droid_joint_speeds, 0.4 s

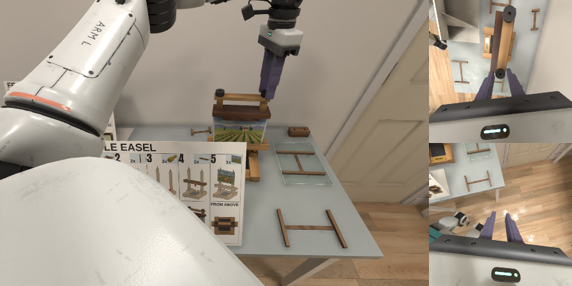R joints 97 69 -58 135 -74 101 -134, 347 -236 324, 32 14 -94, 39 -92 0, 28. L joints 122 28 -126 53 -57 92 165, 586 303 308, 0 0 -100, 53 85 0, 36. Torso joints 362. Base. Head 46 43. Camera 128 59 556, 51 52 -68, 72 -70 0

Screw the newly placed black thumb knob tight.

[0.00, 0.00, 0.00, 0.00, 0.00, 0.00, 0.00, 0.78, 0.00, 0.00, 0.00, 0.00, 0.00, 0.00, 0.00, 1.00, 0.000, 0.000, 0.000, 0.000, 0.00, 0.00]
